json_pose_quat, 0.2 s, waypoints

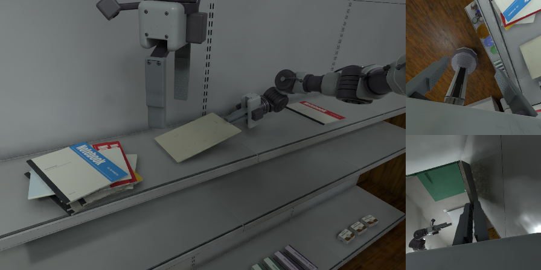R 472 -508 51, 69 69 -21, -15 -15 -98, 6. L 512 -49 279, 0 0 -100, 0 -100 0, 104. Camera 392 330 436, 16 -87 -46, -98 -21 7
{"right": {"position": [0.472, -0.508, 0.051], "rotation": [0.580, -0.719, 0.298, -0.241], "gripper": 0.006}, "left": {"position": [0.512, -0.049, 0.279], "rotation": [0.001, -1.000, 0.000, 0.001], "gripper": 0.104}}

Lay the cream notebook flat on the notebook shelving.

{"right": {"position": [0.466, -0.515, 0.052], "rotation": [0.578, -0.720, 0.298, -0.240], "gripper": 0.001}, "left": {"rotation": [0.000, -1.000, 0.000, 0.001]}}
